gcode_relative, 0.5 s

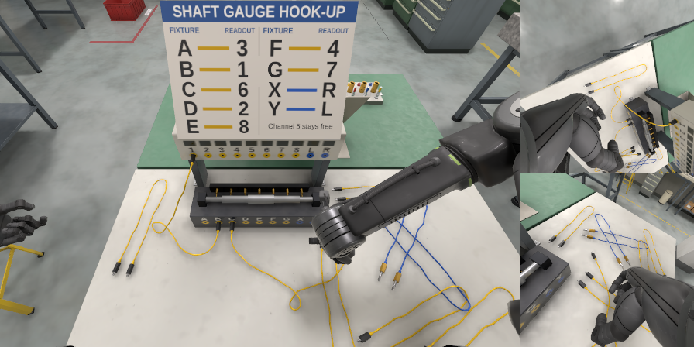R 349 -154 176, 24 37 -90, -2 -92 -39, 23, tips 14 15 90, 14 65 91, 5 37 62, -8 34 55, -18 33 50. L 363 442 313, 36 -92 -16, -1 -17 98, 23, tips 13 -15 90, 14 -64 91, 5 -36 63, -8 -34 56, -18 -33 50. Base. Head 0 53. Camera 127 2 753, 61 0 -80, 0 -100 0

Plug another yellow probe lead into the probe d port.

T1 G91 G1 X31.1 Y-55.0 Z-89.5 A-14.1 B-1.7 C4.6 S23.6
T2 G91 G1 X0.0 Y0.0 Z0.0 A0.0 B0.0 C0.0 S23.1
